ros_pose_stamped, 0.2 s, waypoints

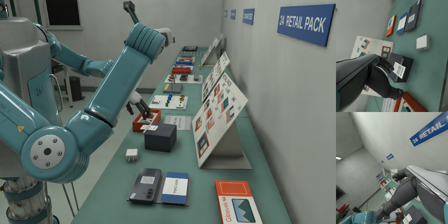R 453 -41 460, -40 90 -16, 91 41 4, 96, tips 15 -12 123, 21 106 124, 4 106 125. L 420 211 126, 23 28 -93, -73 69 2, 63, tips 15 -8 125, 21 -86 125, 4 -86 125. Base. Camera 410 -817 537, 13 92 -37, 99 -14 -1
right_pose: {position: {x: 0.4535, y: -0.0407, z: 0.4605}, orientation: {x: -0.403, y: -0.648, z: -0.363, w: 0.535}}
right_gripper: {position: 0.0960}
right_thumb: {thumb_x: 0.0150, thumb_y: -0.0120, thumb_z: 0.1231}
right_index: {index_x: 0.0212, index_y: 0.1056, index_z: 0.1243}
right_middle: {middle_x: 0.0040, middle_y: 0.1063, middle_z: 0.1253}
left_pose: {position: {x: 0.4205, y: 0.2106, z: 0.1258}, orientation: {x: -0.386, y: 0.904, z: 0.085, w: 0.166}}
left_gripper: {position: 0.0626}
left_thumb: {thumb_x: 0.0148, thumb_y: -0.0082, thumb_z: 0.1245}
left_index: {index_x: 0.0212, index_y: -0.0858, index_z: 0.1254}
left_middle: {middle_x: 0.0039, middle_y: -0.0857, middle_z: 0.1254}
base: {forward: 0.0000, left: 0.0000, turn_left: 0.000}

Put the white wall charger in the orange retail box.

right_pose: {position: {x: 0.4533, y: -0.0408, z: 0.4601}, orientation: {x: -0.403, y: -0.648, z: -0.363, w: 0.535}}
left_pose: {position: {x: 0.4117, y: 0.1755, z: 0.1183}, orientation: {x: -0.263, y: 0.952, z: 0.030, w: 0.153}}
left_thumb: {thumb_x: 0.0148, thumb_y: -0.0078, thumb_z: 0.1245}
left_index: {index_x: 0.0212, index_y: -0.0860, index_z: 0.1254}
left_middle: {middle_x: 0.0040, middle_y: -0.0859, middle_z: 0.1254}
base: {forward: 0.0000, left: 0.0002, turn_left: 0.000}
